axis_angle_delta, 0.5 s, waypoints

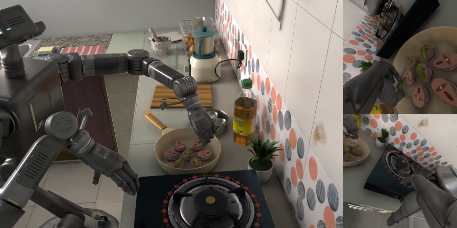R 434 -245 984, 0 0 -100, 100 0 0, 96, tips 15 -12 123, 21 106 124, 4 106 125, -13 107 122, -28 104 102. L 634 121 859, 25 11 -96, -42 91 0, 0, tips 17 -35 106, 19 -55 108, 6 -44 70, -10 -40 63, -21 -40 57. Base. Camera 763 -859 1631, -21 81 -54, 98 20 -7

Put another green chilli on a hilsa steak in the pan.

right position: 0.0 0.0 0.0
left position: 0.7 -2.7 -3.0; rotation: 0.36 0.11 -0.93 1.0; gripper: 0.0; thumb: 0.0 -0.2 -0.1; index: 0.0 0.2 -0.1; middle: 0.0 0.0 0.1; ring: 0.0 0.0 0.0; little: 0.0 0.0 0.0
base: 0.0 0.0 0.0
